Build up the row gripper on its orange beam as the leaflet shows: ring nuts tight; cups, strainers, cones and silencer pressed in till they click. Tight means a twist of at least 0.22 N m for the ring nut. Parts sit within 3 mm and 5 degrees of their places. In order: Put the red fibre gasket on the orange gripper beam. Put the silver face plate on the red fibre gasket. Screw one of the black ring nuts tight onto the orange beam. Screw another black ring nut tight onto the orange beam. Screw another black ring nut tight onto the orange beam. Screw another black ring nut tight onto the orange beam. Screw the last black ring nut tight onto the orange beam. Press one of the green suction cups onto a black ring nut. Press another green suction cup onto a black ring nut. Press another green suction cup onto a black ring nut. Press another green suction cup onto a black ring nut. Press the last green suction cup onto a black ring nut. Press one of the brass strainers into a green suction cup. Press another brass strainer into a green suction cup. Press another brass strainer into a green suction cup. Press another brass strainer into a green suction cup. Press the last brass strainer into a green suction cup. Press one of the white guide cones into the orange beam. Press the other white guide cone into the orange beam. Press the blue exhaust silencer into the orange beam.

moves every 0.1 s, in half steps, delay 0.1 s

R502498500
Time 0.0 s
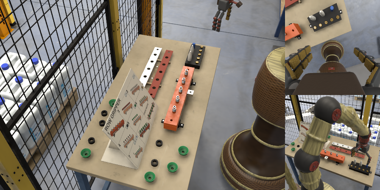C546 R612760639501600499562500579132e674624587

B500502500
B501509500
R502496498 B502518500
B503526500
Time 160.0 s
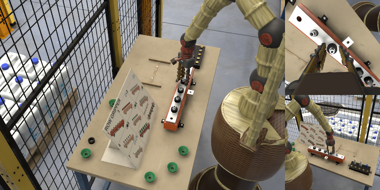C546 R553802566500600500556500417043e588642526

R502496500500384500500
R502496500500384500500
R502498498502388500500
R502498498500402498500
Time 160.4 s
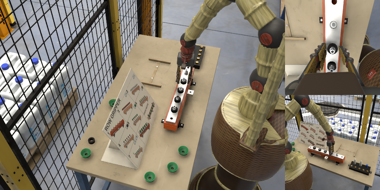C546 R552802567500600500599500487043e588642526

R502498500500424498479
R502496500500458500500
hold
R502498498500498500500
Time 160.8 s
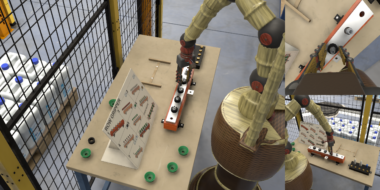C546 R552802567500600500591500541044e588642526

hold
hold
hold
hold
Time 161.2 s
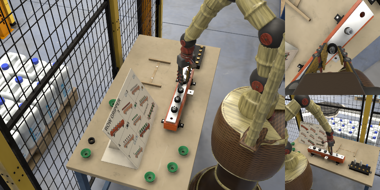C546 R553802567501600500591500542034e588643526

R500496500500506502500
R500496500500528502500
R500496500500556502500
R500496500500586502500
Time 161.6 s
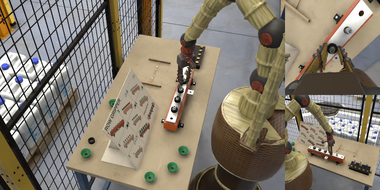C546 R553802567501600500594500535033e588643526

R500496500500606502500
R500496500500616502500
R502496500500616502500
R502496500502616502500
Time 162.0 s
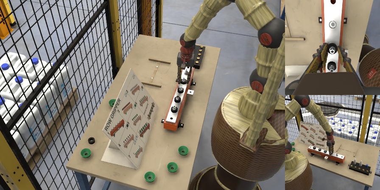C546 R553802566501600500597499475033e588643526

R502496500502616502500
R504496501502616502500
R504496499500614502500
R504496499500598502500
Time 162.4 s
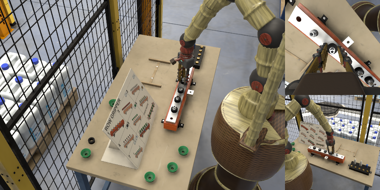C546 R552802567500600500536499407033e588643527

R504498499500578500500
R506498499500546500500
hold
hold
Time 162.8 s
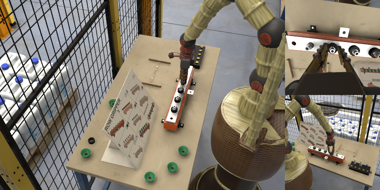C546 R552802567500600500483500401032e588642527

R509498495500504498520
hold
hold
hold
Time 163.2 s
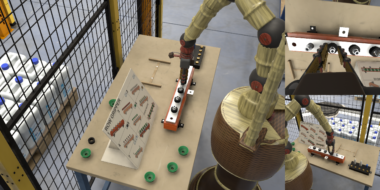C546 R552802567500600500481500402033e588642526

hold
hold
R500494500
R500480500
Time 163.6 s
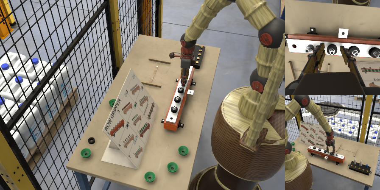C546 R553802566500600500480500402052e588643526

R500460500500498500500
R490436501500496500500
R473426504500492500503
R444440512500484500500
